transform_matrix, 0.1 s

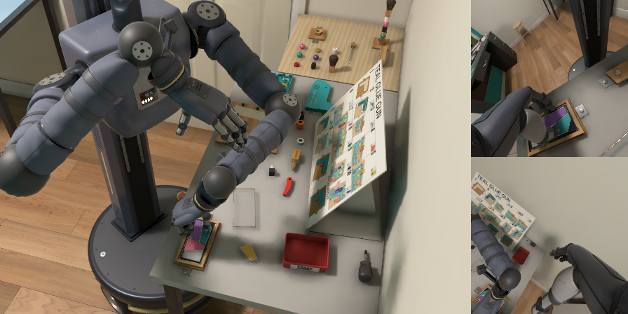R 480 -131 433, 1 0 -100, 83 56 1, 96, tips 15 -12 123, 21 106 124, 4 106 125, -13 107 122, -28 104 102. L 391 -116 33, 14 10 -98, 81 55 17, 29, tips 15 -25 125, 23 -68 126, 6 -69 126, -10 -40 66, -21 -39 60. Base. Camera 1003 -591 1099, -49 49 -72, 71 71 0
right matrix: -0.563 0.826 0.006 0.480 0.826 0.563 0.001 -0.131 -0.003 0.005 -1.000 0.433; gripper: 0.096; thumb: 0.015 -0.012 0.123; index: 0.021 0.106 0.124; middle: 0.004 0.106 0.125; ring: -0.013 0.107 0.122; little: -0.028 0.104 0.102
left matrix: -0.563 0.815 0.138 0.391 0.826 0.553 0.104 -0.116 0.009 0.172 -0.985 0.033; gripper: 0.029; thumb: 0.015 -0.025 0.125; index: 0.023 -0.068 0.126; middle: 0.006 -0.069 0.126; ring: -0.010 -0.040 0.066; little: -0.021 -0.039 0.060
base: 0.000 0.000 0.000

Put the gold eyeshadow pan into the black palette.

right matrix: -0.563 0.826 0.006 0.480 0.826 0.563 0.000 -0.131 -0.003 0.005 -1.000 0.433
left matrix: -0.563 0.815 0.138 0.393 0.826 0.553 0.105 -0.115 0.009 0.173 -0.985 0.033; thumb: 0.015 -0.024 0.125; middle: 0.006 -0.069 0.125; little: -0.021 -0.039 0.059
